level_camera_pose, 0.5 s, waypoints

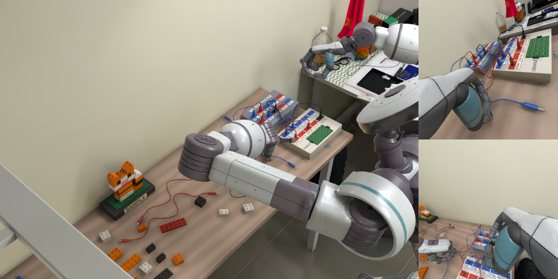R 387 1289 1744, -38 82 -43, -75 0 66, 6, tips 24 39 133, 26 78 135, 8 54 93. L 212 1541 1553, 8 100 1, 8 0 -100, 0, tips 24 -49 134, 28 -65 136, 8 -56 78. Camera 1560, -1 68 73, 100 1 0
R597822686462582457425500566006t500500500i500500500m500500500 L553885638508600501508500400000t500500500i500500500m500500500

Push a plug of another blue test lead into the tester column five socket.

L537886637508600502522500402000t501492496i501507496
